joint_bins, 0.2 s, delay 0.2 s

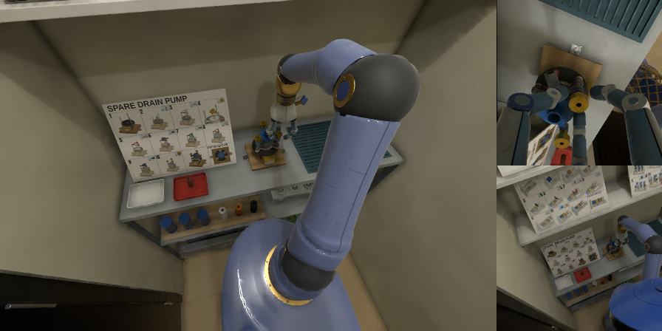R joints 31 23 28 99 -12 62 -172, 505 -75 145, 0 0 -100, -99 14 0, 33, tips 0 -25 147, 21 12 147, -21 12 146. Torso joints 510. Base. Head -11 55. Camera 11 138 674, 57 -11 -81, -18 -98 0

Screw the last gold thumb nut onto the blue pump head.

150 142 163 129 106 135 131 58 128 128 128 128 128 128 128 128 128 128 128 128 128 128 128
